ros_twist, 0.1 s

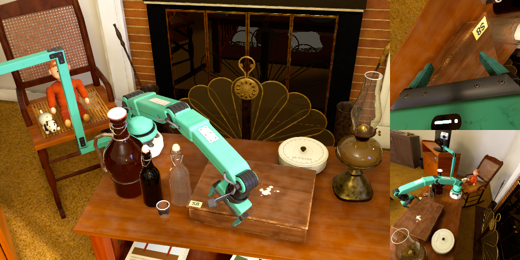R 549 52 89, -50 -5 -87, -84 -21 50, 110. Camera 1433 -479 1129, -73 37 -58, 49 87 -6

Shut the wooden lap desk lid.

twist: {linear: {x: 0.001, y: -0.002, z: -0.017}, angular: {x: 0.00, y: 0.00, z: 0.00}}
gripper: {position: 0.110}
